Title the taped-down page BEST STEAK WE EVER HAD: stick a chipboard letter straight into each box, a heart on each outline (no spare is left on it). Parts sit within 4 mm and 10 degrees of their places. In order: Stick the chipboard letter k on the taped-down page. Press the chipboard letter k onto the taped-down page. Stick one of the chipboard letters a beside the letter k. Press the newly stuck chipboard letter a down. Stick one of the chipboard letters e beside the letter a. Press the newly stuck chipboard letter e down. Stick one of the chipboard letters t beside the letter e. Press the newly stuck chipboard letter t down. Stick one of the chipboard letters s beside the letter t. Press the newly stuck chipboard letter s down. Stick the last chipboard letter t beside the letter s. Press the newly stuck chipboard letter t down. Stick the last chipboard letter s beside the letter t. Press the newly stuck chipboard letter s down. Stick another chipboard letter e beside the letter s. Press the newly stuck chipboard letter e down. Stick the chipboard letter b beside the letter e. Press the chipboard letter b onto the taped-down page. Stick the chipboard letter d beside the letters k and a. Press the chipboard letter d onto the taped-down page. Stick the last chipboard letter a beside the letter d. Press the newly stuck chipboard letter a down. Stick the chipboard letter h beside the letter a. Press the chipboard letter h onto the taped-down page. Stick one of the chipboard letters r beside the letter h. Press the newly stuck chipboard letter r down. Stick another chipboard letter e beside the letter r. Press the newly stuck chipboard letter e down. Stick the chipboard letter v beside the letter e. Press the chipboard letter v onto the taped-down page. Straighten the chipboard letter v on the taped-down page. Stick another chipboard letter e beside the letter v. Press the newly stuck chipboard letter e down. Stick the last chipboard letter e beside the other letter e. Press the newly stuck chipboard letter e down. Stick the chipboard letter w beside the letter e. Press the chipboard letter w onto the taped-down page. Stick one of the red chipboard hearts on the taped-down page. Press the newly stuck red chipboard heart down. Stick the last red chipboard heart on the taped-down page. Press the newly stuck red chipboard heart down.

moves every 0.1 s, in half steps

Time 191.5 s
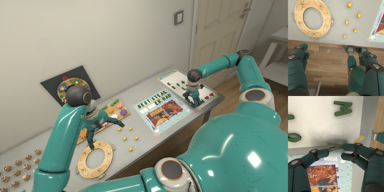C544 R550673401500600500549500413026t500477630i512522631m488518630e623614422 L441620324500600500583500556126t500575645i512426647m488426647e428596259

R406488512
R401490514e400510516
R399494515e404504509
R399496515
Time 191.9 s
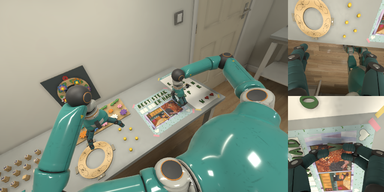C544 R528671404501600500549500413026t500477630i512522631m488518630e602616426 L441620324500600500583500556126t500575645i512426647m488426647e428596259

R399496515
R399498515
R399500515
R399504513
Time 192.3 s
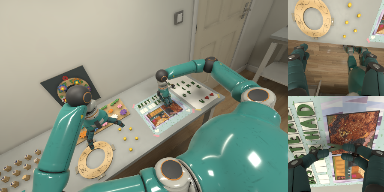C544 R506671407501600500549499413026t500477630i512522631m488518630e581618423 L441620324500600500583500556126t500575645i512426647m488426647e428596259

R404510513
R410512514
R429512511t500503499i500495498m500499500
R450510508
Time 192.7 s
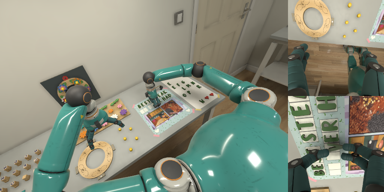C544 R489673409501600500549499413026t500477630i512521631m488518630e564619417 L441620324500600500583500556126t500575645i512426647m488426647e428596259

R474508504
Rt500502499i500496498
R499500502
hold
R500500500500502500500i500496499
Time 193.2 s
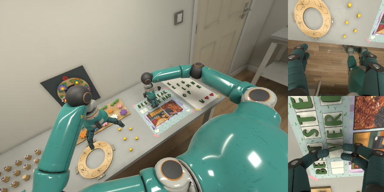C544 R486674410500600500549500413026t500476630i512521631m488517630e561620415 L441620324501600500583499556126t500575645i512426647m488426647e428596259

R500506500500506500500
R498512499499508502500
R498514499
R500512500500502500500
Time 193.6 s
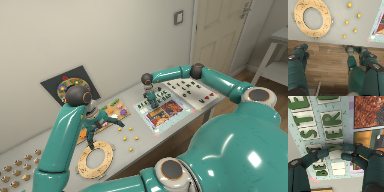C544 R486676410500600500546500411026t500476630i512521631m488517630e561621415 L441620324501600500583499556126t500575645i512426647m488426647e428596259

R500508500
R500506500i500497499
R500502500t500501500i500499500
Rt500499500i500501500m500501500
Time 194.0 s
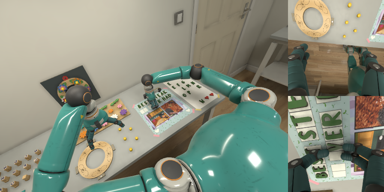C544 R486677410500600500545500411026t500476630i512521631m488517630e561621415 L441620324501600500583499556126t500575645i512426647m488426647e428596259

Rt500497500i500503500m500503500
Rt500496500i500504500m500504500
Rt500498500i500502500m500505500
Ri500501500
